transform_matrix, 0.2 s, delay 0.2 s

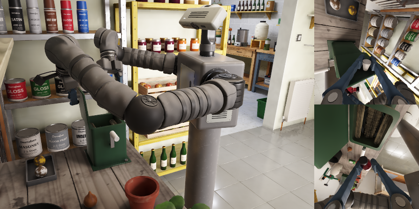R 416 83 1147, -7 47 -88, -76 -60 -26, 28. L 569 53 1157, 1 -59 -81, 26 -78 57, 15. Camera 450 990 1452, -20 -92 -33, -98 21 2
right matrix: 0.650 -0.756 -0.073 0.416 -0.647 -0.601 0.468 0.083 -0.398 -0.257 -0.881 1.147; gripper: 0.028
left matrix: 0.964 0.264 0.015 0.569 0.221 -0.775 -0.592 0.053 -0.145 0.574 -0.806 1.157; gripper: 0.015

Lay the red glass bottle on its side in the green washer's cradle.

right matrix: 0.355 -0.921 -0.159 0.447 -0.704 -0.375 0.603 0.050 -0.615 -0.102 -0.782 1.098; gripper: 0.019
left matrix: 0.965 0.262 0.015 0.569 0.220 -0.777 -0.590 0.054 -0.143 0.573 -0.807 1.157; gripper: 0.000
